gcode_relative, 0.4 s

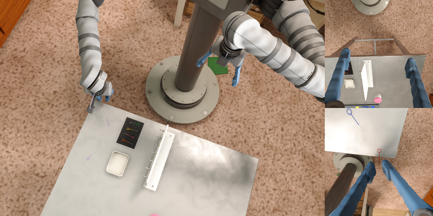R 599 -129 29, -12 -5 -99, 55 -83 -2, 15. L 356 215 321, 0 0 -100, -11 99 0, 124. Camera 893 289 1243, -32 -15 -94, -59 80 8

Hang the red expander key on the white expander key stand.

T1 G91 G1 X-5.6 Y-2.6 Z-14.5 A-1.7 B1.1 C-5.5 S18.0
